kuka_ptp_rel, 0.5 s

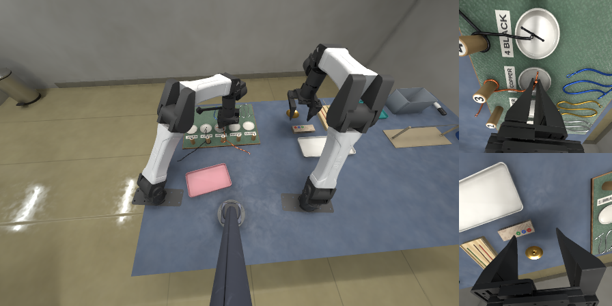R joints 0 28 70 84 88 0, 401 -292 110, -4 4 -100, 0 100 4, 75. L joints 37 45 64 73 90 -55, 423 73 15, -2 2 -100, 100 -3 -2, 9. Camera -93 3 620, 51 2 -86, 4 -100 0

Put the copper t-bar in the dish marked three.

L: PTP_REL {A1 0.02, A2 -0.77, A3 -2.78, A4 3.92, A5 -0.31, A6 -0.02}
L: GRIP(30.0)
